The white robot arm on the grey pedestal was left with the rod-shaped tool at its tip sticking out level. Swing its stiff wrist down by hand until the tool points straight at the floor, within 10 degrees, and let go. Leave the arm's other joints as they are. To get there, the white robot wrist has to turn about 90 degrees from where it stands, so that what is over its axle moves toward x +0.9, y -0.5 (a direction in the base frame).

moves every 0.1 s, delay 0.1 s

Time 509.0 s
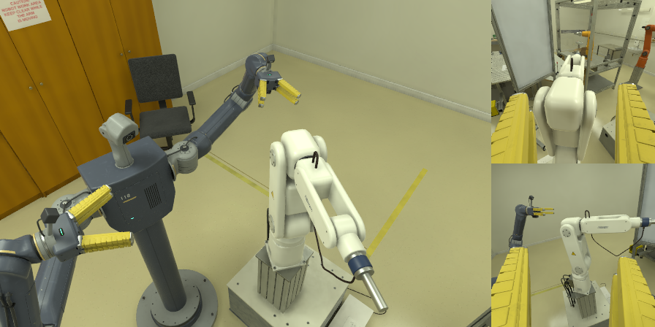C543 R424648369581508558554528421110e358727319 L529649494532515406407486466110e490709597

hold
L501499498498502499500
L503498495496504498500
L505497491493507497500
L506495487490509495500
L507493483488510494500
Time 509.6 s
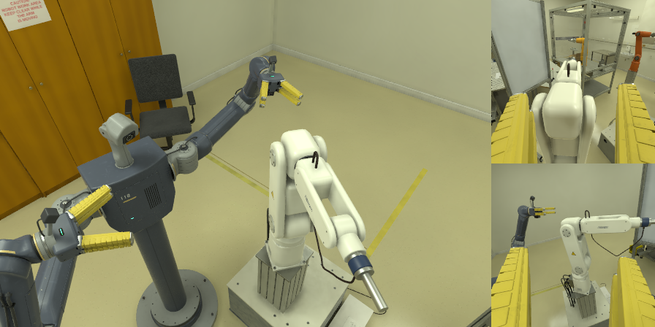C543 R423648369581508558554528421110e358727319 L530647491526507404404487474110e493712595

L507492481487511494500
L506490478486513494500
L505487475486513494500
L504482469487513494500
L501478464488514494500
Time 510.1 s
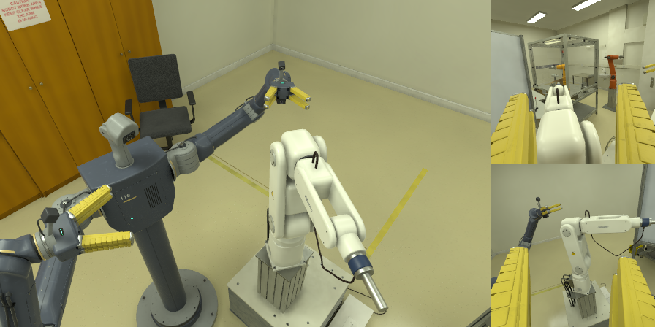C543 R424648369581508558554528421110e358727319 L533642480504482402400495497110e504720587

L498474459490513495500
L495470456493510496500
L491468454497507497500
L488468454501504499500
L486470454504500500500
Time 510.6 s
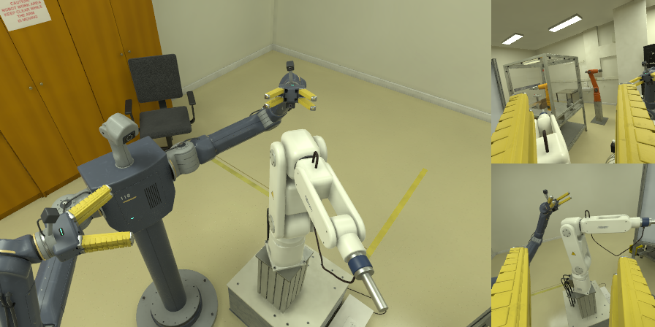C543 R424648369581508558554528421110e358727319 L531626455483472405401503517110e527713558

L485470455507497500500e517466452
L485472454510494500500e511458456
L484474453511492501500e505453458
L485477452513490501500
L486480452514488501500
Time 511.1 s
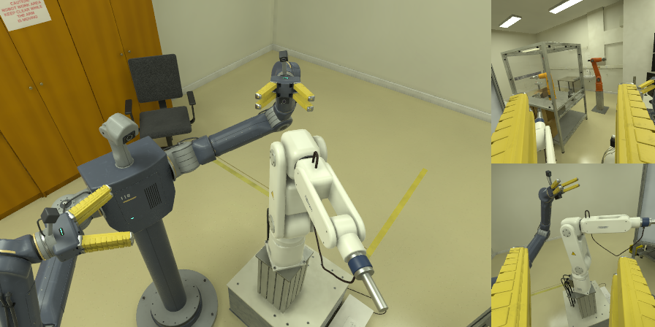C543 R424648369581508558554528421110e358727319 L523612431492490401400501508110e533691534

L488484453515486501500
L490488455514485500500
L492493456514485500500
L494497456514485500500
L497501456513484500500
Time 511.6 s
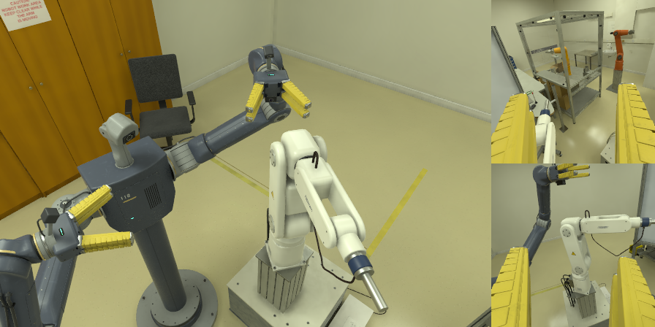C543 R424648369581508558554528421110e358727319 L518606407515515402401501485110e524665515

L499505456512483499500
L502510456511482498500
L505514455511482498478
L508519455510482498500
L512524454508482498460
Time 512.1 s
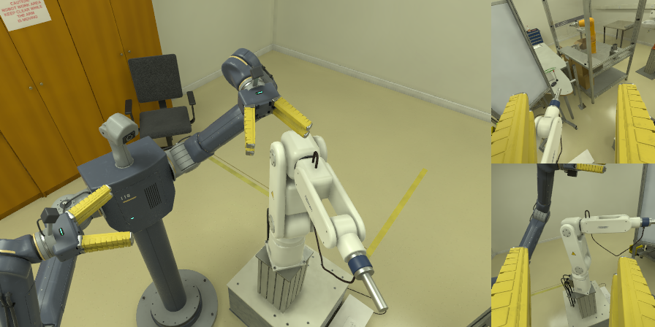C543 R423648369581508558554528421110e358727319 L519611383543533416410509458110e512648496

L515529455506482497460
L517532456505482497460
L519535459503483497460
L521537460501484497460
L524539462500485496460
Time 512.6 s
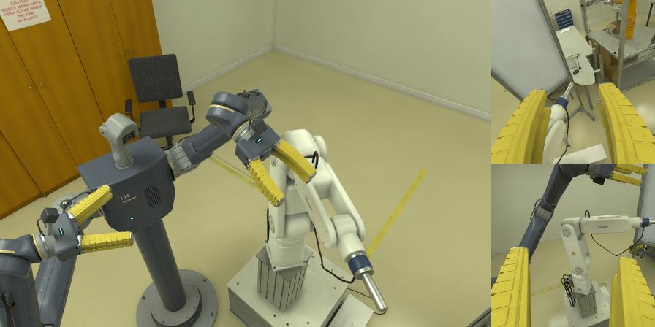C543 R423648369581508558554528421110e358727319 L528627361567536435427517434068e503645474

L523539464499486496460
L524540466497487496460
L525541468496487496460
L526542469496488496469e492514466
L525542470495489496500e488512467
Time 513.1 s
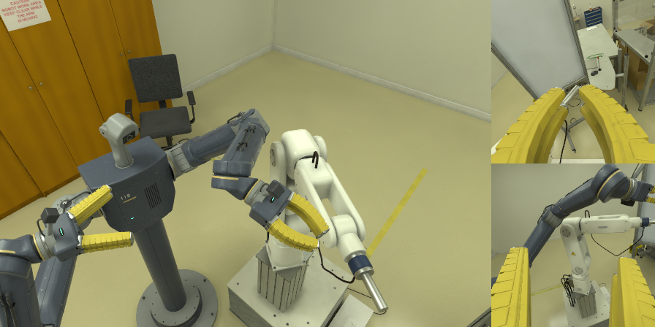C543 R424648369581508558554528421110e358727319 L540648343582529451445518418004e500653455

L524539473494490496500e487511468
L523537476494491496500e490517469
L519531480495493497500
L515525485496494498500
L511516491
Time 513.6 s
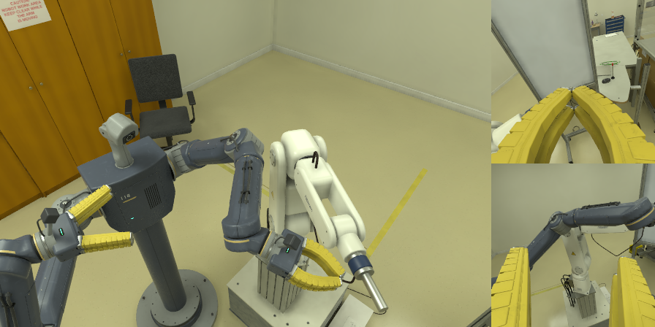C543 R424648369581508558554528421110e358727319 L551665332590520462459514410000e496661440

L504507496499499499500
hold
hold
L504500499
L522502496
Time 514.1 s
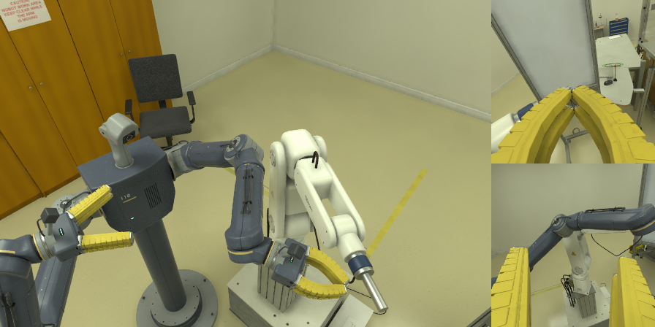C543 R423648369581508558554528421110e358727319 L552666331591519463460513409000e496663439

L541504492
L552506490
L550506490
L540507493
L529510495
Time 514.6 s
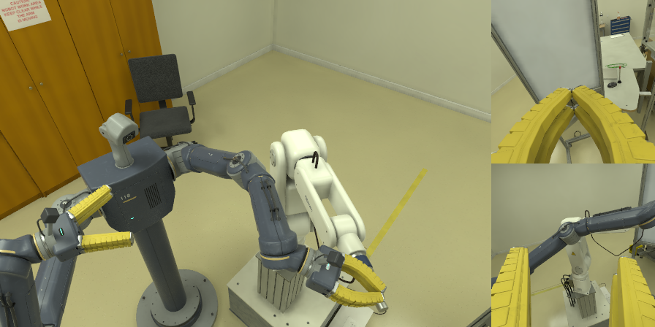C543 R423648369581508558554528421110e358727319 L573668327591520463460513409000e498673432

L515516497500501499500
L504522498502500500500
L501530499507500502500
L501543498512500505500
L501556500517500508500
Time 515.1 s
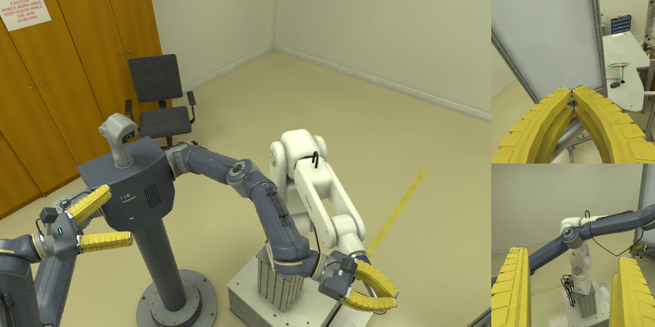C543 R423648369581508558554527420110e358727319 L579674326591522464460519410000e498680427

L501560503520499509500
L500559507521499509500
L499558510521499509500
R501500501 L499555514521499509500
L498553517522499509500
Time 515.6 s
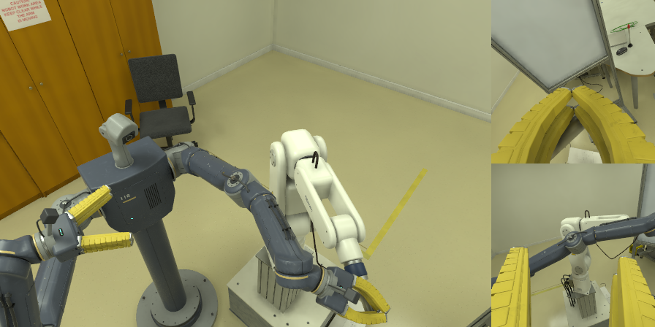C543 R423648369581508558554528421110e358727319 L578694328587541474457541419000e495686422

L497551521522498509500
L497549524521498509500
L496545527521498509500
L496543530521498509500
L495540532521497508500
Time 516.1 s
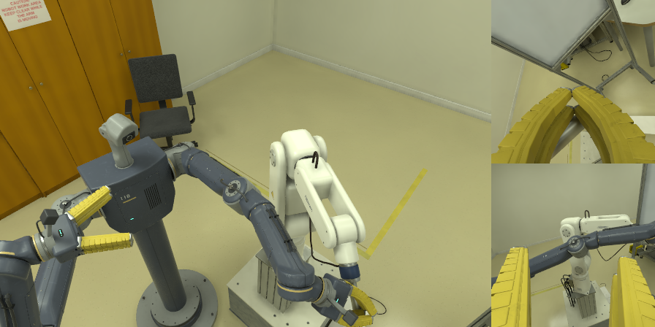C543 R423649368581508558554528421110e358727319 L577712336582557493453560435000e495691419

L495537535521497508500
L495534537521497508500
L494531539520497508500
L494528542520496508500
L494525543520496507500
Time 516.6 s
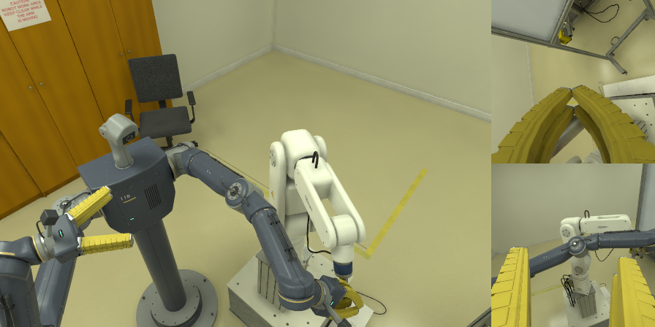C543 R424649368581508558554528421110e358727319 L574725350576563516448573456000e497692421

L493521545521496507500
L493518546521496507500e514495513
L493514547520496507500
L493511547519496506500
L493507544517496505500
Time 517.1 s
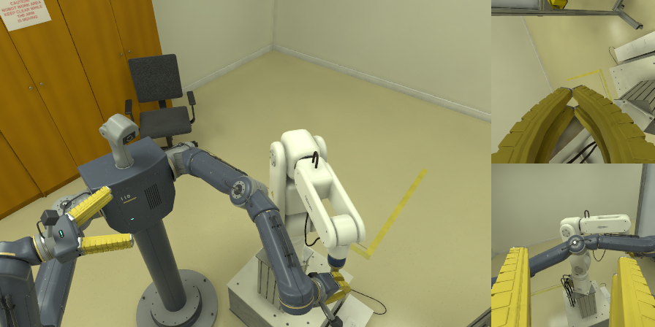C543 R424649368581508558554528421110e358727319 L571733366569560540443579480000e500690424

L495503538514497504500
L497501527508497503500e509493511
hold
L499498514
hold
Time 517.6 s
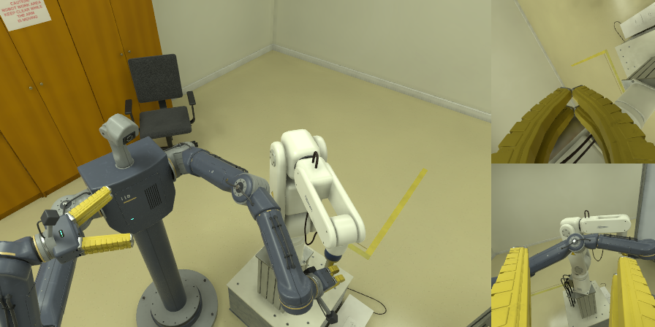C543 R424649368581508558554528421110e358727319 L569734373566557549440579488000e501690425

L499498511501499501522
L501498503
R499499503 L499496493501499500540
L486490485501500500540
L470484480501501500540
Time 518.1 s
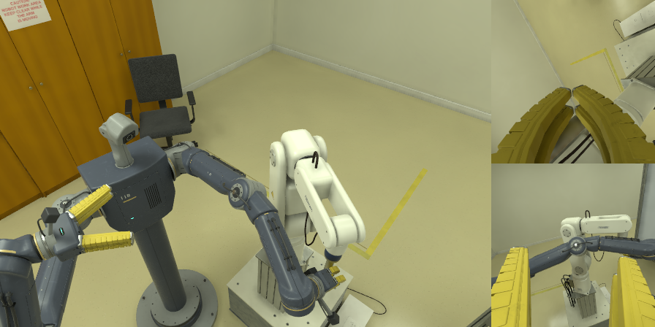C543 R424648369581508558554528421110e359727318 L568733371565557550440579487013e497693420

R499500500 L457480481500501500540
L455480483500500500540
L460482486500500500540
R500500499 L466486489500500500540
L480491495500499500540
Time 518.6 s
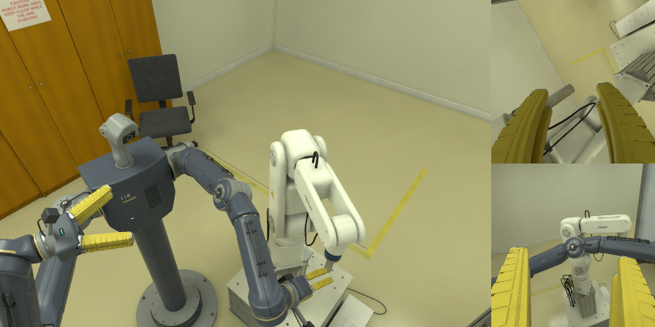C543 R424648369581508558554528421110e358727319 L547723362566557549440579488080e485685416

L493497499500499501529
L500501500
L501500501500500500500
L500500500
R500500500
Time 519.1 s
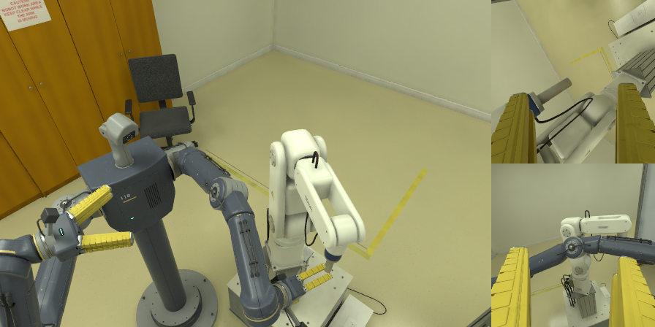C543 R423648369581508558554528421110e358727319 L545723361565557550440579488110e484684415

hold
hold
hold
hold
hold
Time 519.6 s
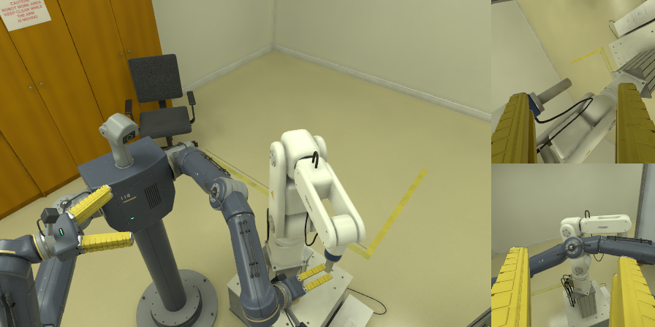C543 R424648369581508558554528421110e358727319 L545723361565557550440579488110e484685415

hold
hold
hold
hold
hold
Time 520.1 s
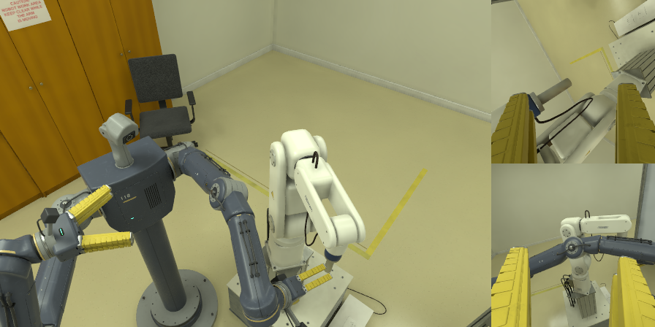C543 R424648369581508558554528421110e358727319 L545723361565557550440579488110e484685415

done
